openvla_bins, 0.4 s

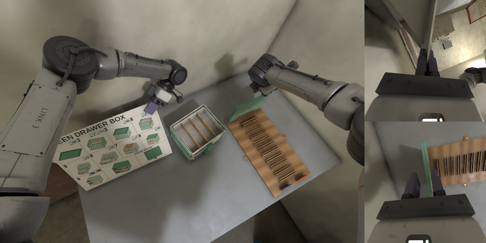R 335 -136 685, 43 17 89, 44 82 -37, 28. L -130 -46 652, -58 77 24, 36 51 -78, 3. Base. Head 17 66. Camera 816, 0 -41 -91

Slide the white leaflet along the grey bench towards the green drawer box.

128 128 128 128 128 128 77 127 123 130 128 128 129 65 128 128 128 128 128
